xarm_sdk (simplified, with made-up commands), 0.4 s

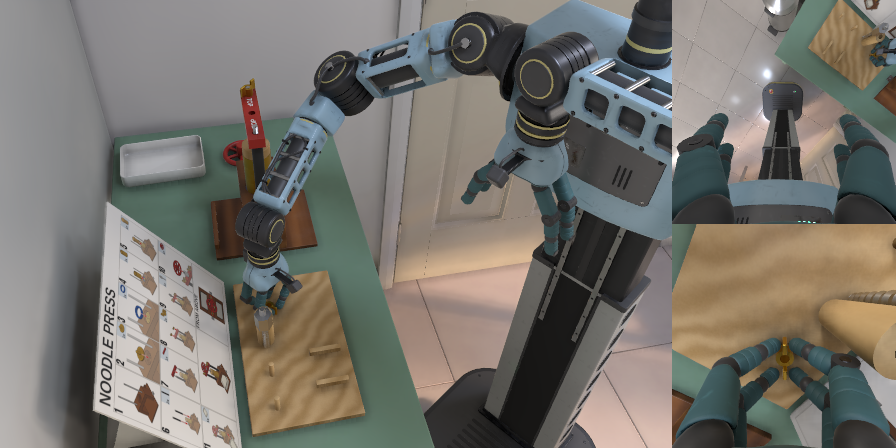R 417 -411 37, 0 0 -100, 100 7 0, 8, tips 19 -11 131, 19 13 131, -19 13 131, -19 -13 131. L 285 -13 472, 0 0 -100, 0 -100 0, 112, tips 19 66 131, 19 -66 131, -19 -66 131, -19 66 131. Base. Camera 906 263 1083, -50 -50 -71, -71 70 1
right.set_servo_cartesian([416.6, -410.7, 37.3, -179.8, 0.0, 94.3])
right.set_gripper_position(58)
right.move_thumb(18.6, -10.8, 130.7)
right.move_index(18.6, 13.0, 130.7)
right.move_middle(-18.6, 13.0, 130.8)
right.move_ring(-18.6, -13.1, 130.8)
left.set_servo_cartesian([285.5, -13.4, 472.0, -179.9, 0.1, 0.0])
left.set_gripper_position(850)
left.move_thumb(18.6, 66.1, 131.0)
left.move_index(18.6, -66.1, 131.0)
left.move_middle(-18.6, -66.1, 131.0)
left.move_ring(-18.6, 66.2, 131.0)
base.move(0.0, 0.0, 0.0)

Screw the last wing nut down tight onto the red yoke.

right.set_servo_cartesian([417.0, -410.1, 35.5, -179.9, 0.0, 94.3])
right.set_gripper_position(0)
right.move_thumb(18.6, 5.8, 122.5)
right.move_index(18.6, -11.1, 117.7)
right.move_middle(-18.6, -11.5, 117.8)
right.move_ring(-18.6, 11.2, 117.8)
left.set_servo_cartesian([285.2, -13.5, 472.0, -179.9, 0.1, 0.0])
base.move(0.0, -0.1, 0.0)
